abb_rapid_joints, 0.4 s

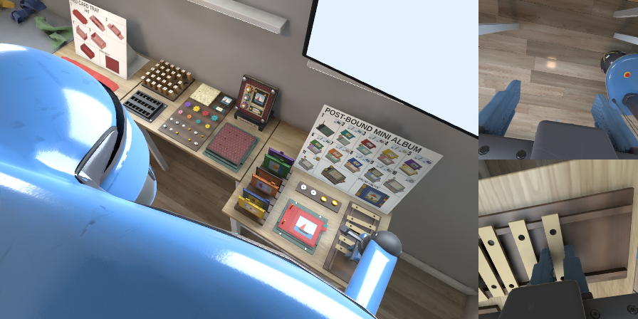R joints 8 -6 88 0 -83 81, 387 -258 28, 0 0 -100, -100 -2 0, 17. L joints 70 27 76 0 -103 -70, 258 698 200, 0 0 -100, 0 -100 0, 94. Torso joints 831. Base. Camera 85 35 938, 40 25 -88, 54 -84 0
T_ROB_R: MoveAbsJ [7.9,-5.7,88.1,0.2,-82.5,81.2], vmax, fine, tool0;
T_ROB_R: g_MoveTo 17.0;
T_ROB_L: MoveAbsJ [69.8,26.8,76.3,0.0,-103.1,-69.8], vmax, fine, tool0;
T_ROB_L: g_MoveTo 94.0;
Set_torso [830.9];
Set_base [0.0,0.0,0.0];

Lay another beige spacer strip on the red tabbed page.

T_ROB_R: MoveAbsJ [7.9,-6.1,90.5,0.2,-84.5,81.2], vmax, fine, tool0;
T_ROB_R: g_MoveTo 0.0;
Set_base [0.1,0.0,0.0];
